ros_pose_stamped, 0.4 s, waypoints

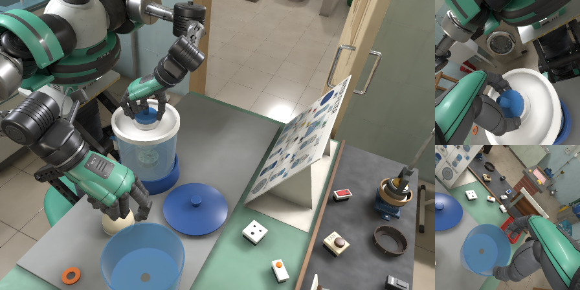R 521 -454 268, -1 0 -100, 97 26 -1, 66, tips 15 6 124, 24 87 125, 7 87 125, -10 40 66, -22 39 59. L 382 -156 229, 0 0 -100, 96 30 0, 49, tips 17 -15 124, 24 -79 125, 6 -79 125, -10 -43 55, -22 -42 51. Base. Camera 812 -761 800, -26 70 -67, 90 42 9
right_pose: {position: {x: 0.5210, y: -0.4539, z: 0.2678}, orientation: {x: -0.608, y: -0.794, z: 0.003, w: 0.003}}
right_gripper: {position: 0.0656}
right_thumb: {thumb_x: 0.0152, thumb_y: 0.0063, thumb_z: 0.1244}
right_index: {index_x: 0.0240, index_y: 0.0870, index_z: 0.1252}
right_middle: {middle_x: 0.0066, middle_y: 0.0867, middle_z: 0.1251}
right_ring: {ring_x: -0.0099, ring_y: 0.0404, ring_z: 0.0659}
right_little: {little_x: -0.0217, little_y: 0.0394, little_z: 0.0591}
left_pose: {position: {x: 0.3823, y: -0.1556, z: 0.2288}, orientation: {x: 0.593, y: 0.805, z: -0.001, w: 0.003}}
left_gripper: {position: 0.0495}
left_thumb: {thumb_x: 0.0165, thumb_y: -0.0145, thumb_z: 0.1241}
left_index: {index_x: 0.0241, index_y: -0.0789, index_z: 0.1253}
left_middle: {middle_x: 0.0058, middle_y: -0.0790, middle_z: 0.1248}
left_ring: {ring_x: -0.0098, ring_y: -0.0427, ring_z: 0.0555}
left_little: {little_x: -0.0218, little_y: -0.0417, little_z: 0.0506}
base: {forward: 0.0000, left: 0.0000, turn_left: 0.000}

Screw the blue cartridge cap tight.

right_pose: {position: {x: 0.5421, y: -0.4347, z: 0.2382}, orientation: {x: -0.543, y: -0.839, z: 0.023, w: 0.013}}
right_gripper: {position: 0.0342}
right_thumb: {thumb_x: 0.0153, thumb_y: 0.0224, thumb_z: 0.1245}
right_index: {index_x: 0.0240, index_y: 0.0691, index_z: 0.1252}
right_middle: {middle_x: 0.0066, middle_y: 0.0691, middle_z: 0.1252}
right_ring: {ring_x: -0.0099, ring_y: 0.0405, ring_z: 0.0661}
right_little: {little_x: -0.0216, little_y: 0.0394, little_z: 0.0592}
left_pose: {position: {x: 0.3825, y: -0.1558, z: 0.2294}, orientation: {x: 0.587, y: 0.809, z: 0.000, w: -0.001}}
left_gripper: {position: 0.0533}
left_thumb: {thumb_x: 0.0166, thumb_y: -0.0131, thumb_z: 0.1242}
left_index: {index_x: 0.0238, index_y: -0.0816, index_z: 0.1253}
left_middle: {middle_x: 0.0058, middle_y: -0.0815, middle_z: 0.1252}
left_ring: {ring_x: -0.0098, ring_y: -0.0417, ring_z: 0.0555}
left_little: {little_x: -0.0215, little_y: -0.0417, little_z: 0.0506}
base: {forward: 0.0000, left: 0.0001, turn_left: 0.000}
